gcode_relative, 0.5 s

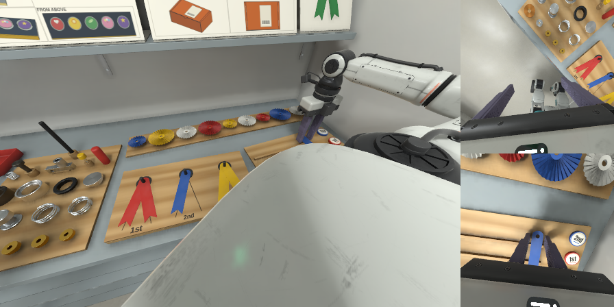R 179 -611 27, 0 0 -100, -52 -86 0, 38. L 382 198 248, 0 0 -100, 30 -95 0, 128. Base. Head -52 46. Camera 120 -63 416, 43 -55 -72, -78 -62 0

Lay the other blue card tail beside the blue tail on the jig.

T1 G91 G1 X0.4 Y1.2 Z13.5 A-0.1 B0.2 C0.0 S24.4
